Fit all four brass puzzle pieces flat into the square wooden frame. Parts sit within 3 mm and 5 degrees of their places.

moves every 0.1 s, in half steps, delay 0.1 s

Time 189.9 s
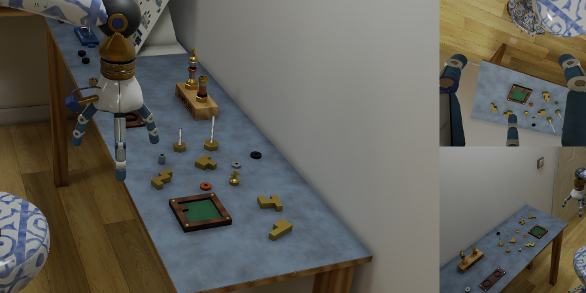C529 R465653514499600500482500598142t500418647i571541647m429541647e385579507

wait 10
B503501500
B512502500
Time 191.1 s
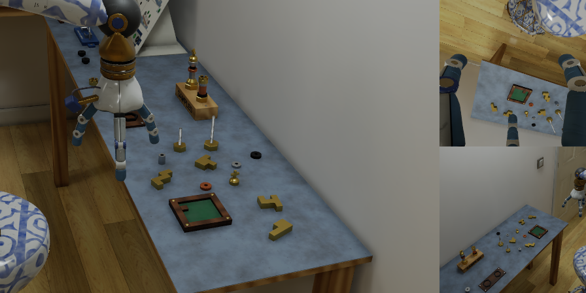C529 R465653514499600500482500598142t500418647i571541647m429541647e385579507

B523504500
B533506500
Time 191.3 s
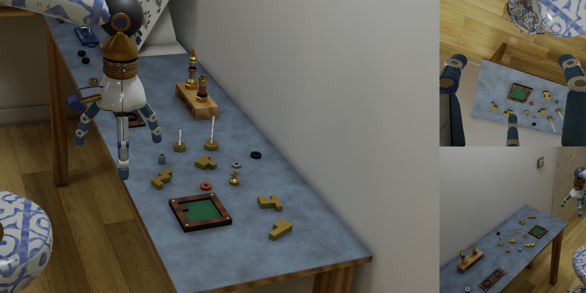C529 R467653515500600500482500598142t500418647i571541647m429541647e387579507

B538507499
B538507499
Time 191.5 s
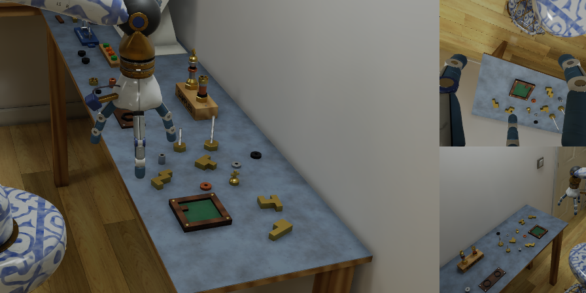C529 R475653517499600500482500598142t500418647i571541647m429541647e393579510

B534506500
B527505500
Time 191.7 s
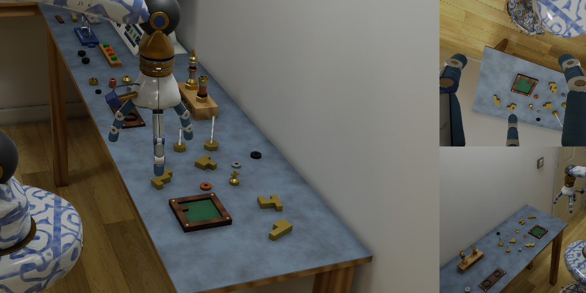C529 R483653520499600500482500598142t500418647i571541647m429541647e401579513

B516503500
hold
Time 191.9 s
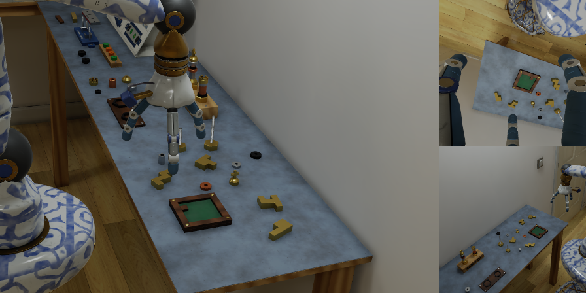C529 R488653522499600500482500598142t500418647i571541647m429541647e407579515

hold
hold
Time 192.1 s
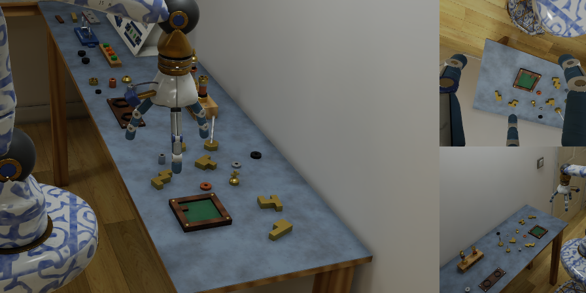C529 R488653523499600500482500598142t500418647i571541647m429541647e408579516

hold
hold
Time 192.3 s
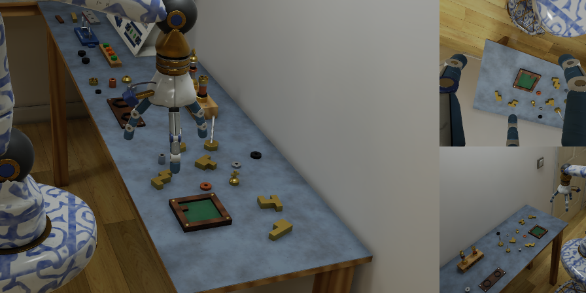C529 R488653522499600500482500598142t500418647i571541647m429541647e408579516

hold
R509508509500504500500t500502500i498499500m502499500
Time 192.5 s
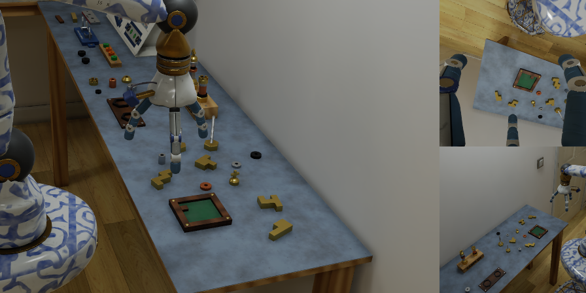C529 R488653522499600500482500598142t500418647i571541647m429541647e408579516

R522516519500508500500t500508500i493496500m507496500
R533524528500510500500t500512500i490494500m510494500
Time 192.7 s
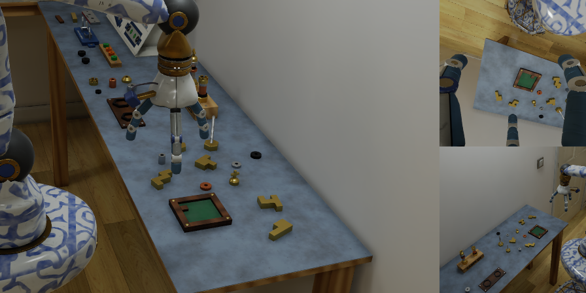C529 R488654523499600500483500598142t500419647i570541647m430541647e409579516

R538528533500512500500t500511500i491495500m509495500
R540532535500514500500t500508500i491495500m509495500
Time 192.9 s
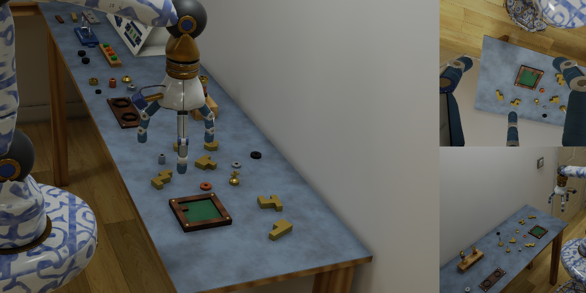C529 R493657527499600499487500599128t500428647i562536647m438536647e413579517

R542532535500514498500t500506500i491495500m509495500
R542532535500514498500t500505500i491495500m509495500
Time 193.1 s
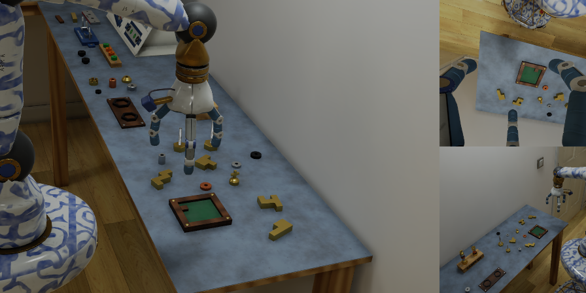C529 R497661530499600499493501600117t500433647i557533647m443533647e418579520

R540530535502514498500t500505500i491495500m509495500
R540530535502514500500t500507500i491495500m509495500
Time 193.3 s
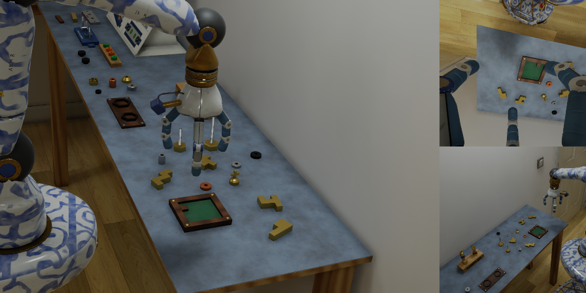C529 R502664534499600499498501600106t500436647i552530647m448530647e423580522

R540532533500514500500t500508500i491494500m509494500
R542532535500514498500t500508500i491494500m509494500
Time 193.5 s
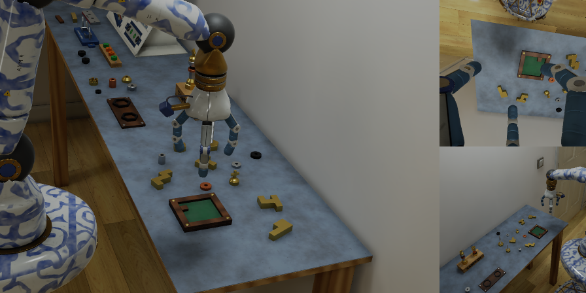C529 R506667538499600500503500600095t500441647i546527647m454527647e428581524

R542530535500514498500t500508500i490494496m510494496
R540530535500514498500t500508500i491495494m509495494
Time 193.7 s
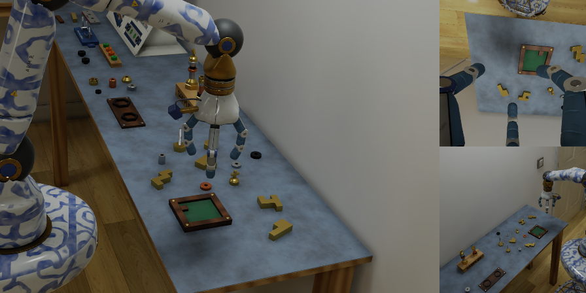C529 R509670540499600499507501600086t500445647i542524647m457524647e433582527

R540532535502514498500t500508500i495498496m505498496
R540532535502514498500t500509496i498499497m502499497
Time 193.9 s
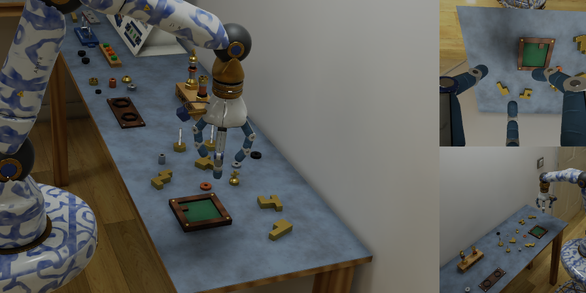C529 R515674545499600499513501599070t500451647i535520643m465520643e438584530

R540530535500514500500t500503500i496498499m504498499
R542530535500514500500t500513498i484491494m516491494
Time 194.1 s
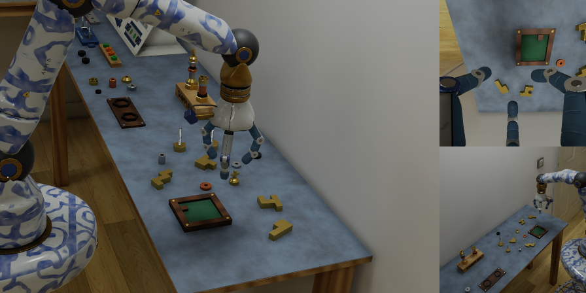C529 R519677549499600500518500598065t500457645i534519642m466519642e443586532

R540532535500514498500t500504496i501500500m499500500
R540532533500514498500t500510497i493496497m507496497
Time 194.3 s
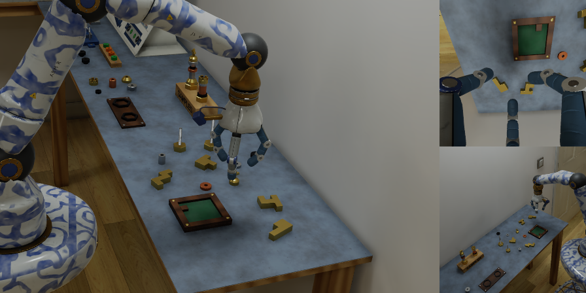C529 R524680552499600499523501597049t500462645i526515639m474515639e448589535

R540530533502514498500t500496499i509505502m491505502
R542530535502514498500t500497498
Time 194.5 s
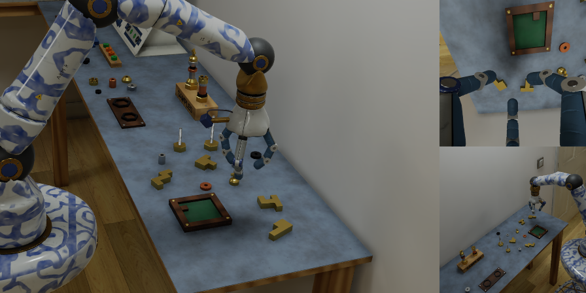C529 R527683555499600499527501596051t500464642i528516640m472516640e453592538

R540532535500514498500
R540532535500514500500
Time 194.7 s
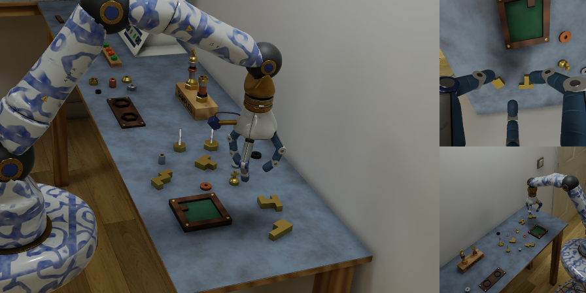C529 R532687559499600500533500594059t500461642i532518641m468518641e457595540

R540532535500514500500
R540534533502514498500
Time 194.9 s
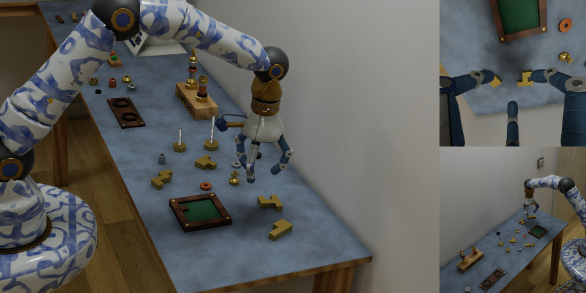C529 R536691563499600499538501592062t500461641i534519641m466519641e462599543

R538536533502514498500
R537538531500514498500
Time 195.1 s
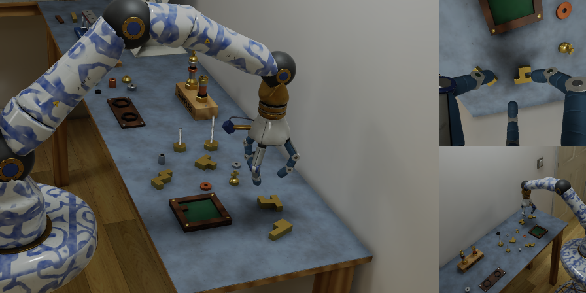C529 R541694567499600500543500590062t500461641i534519641m466519641e466604546

R535542528500512498500
R531546526500510498500
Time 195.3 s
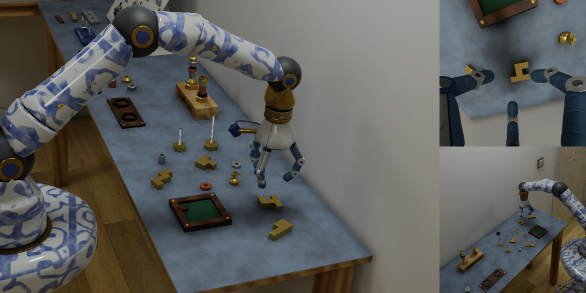C529 R545698570499600499547501588062t500461641i534519641m466519641e470609548

R527548523502508500500
R520544517502506500500
